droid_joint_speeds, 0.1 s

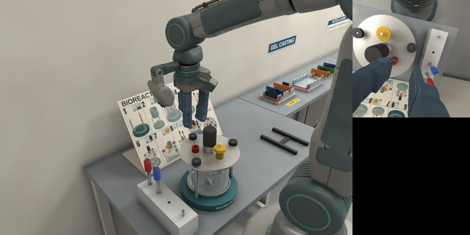R joints -8 -7 119 0 68 14, 378 47 309, 0 -1 -100, 11 99 -1, 32. Torso joints 149. Base. Camera -100 491 698, 67 -56 -49, -66 -75 -4

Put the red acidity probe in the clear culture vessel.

[-0.37, 0.51, -0.24, -0.01, -0.24, 0.28, 0.65, 0.000, 0.000, 0.000, 0.00]
